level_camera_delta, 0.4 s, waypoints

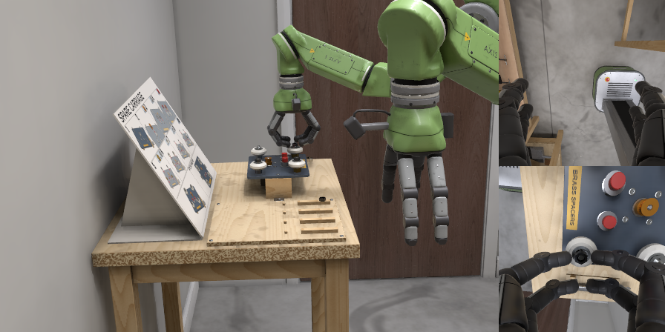R 90 435 1544, 0 100 0, -100 0 -10, 20, tips 18 -18 130, 18 18 131, -18 12 128, -18 -12 128. L 203 326 800, 0 100 0, 1 0 100, 126, tips 18 74 147, 18 -74 147, -18 -74 147, -18 74 147. Base. Camera 1336, -1 30 95, 100 5 0

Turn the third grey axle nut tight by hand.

R487500492500395500498t500501500i500499500m500504502r500496502 L500500500 B500500500
